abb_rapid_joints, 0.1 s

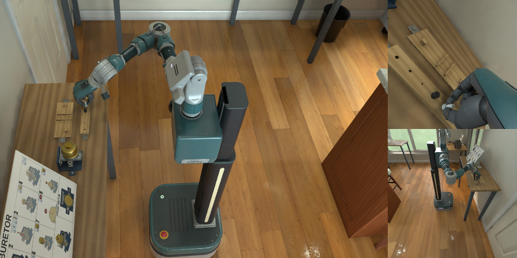R joints 78 79 -77 129 59 -69 40, 471 -265 896, 3 -16 -99, 98 19 0, 0, tips 15 36 124, 16 55 125, 6 44 72, -10 40 64, -21 39 58. Torso joints 592. Base. Camera 217 815 2193, -13 -58 -81, -99 9 9
MoveAbsJ [78.5,79.3,-77.3,129.1,58.6,-69.0,40.4], vmax, fine, tool0;
g_MoveTo 0.0;
Set_thumb [15.0,36.4,123.9];
Set_index [16.2,55.4,125.0];
Set_middle [6.2,43.9,71.9];
Set_ring [-9.7,40.1,63.7];
Set_little [-20.9,38.9,57.5];
Set_torso [591.6];
Set_base [0.0,0.0,0.0];

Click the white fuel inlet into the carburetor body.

g_MoveTo 0.2;
Set_thumb [15.9,46.9,121.0];
Set_index [17.8,45.2,120.9];
Set_middle [6.2,43.9,68.9];
Set_ring [-9.7,40.1,60.7];
Set_little [-19.9,38.9,54.5];
Set_base [0.0,0.1,0.0];
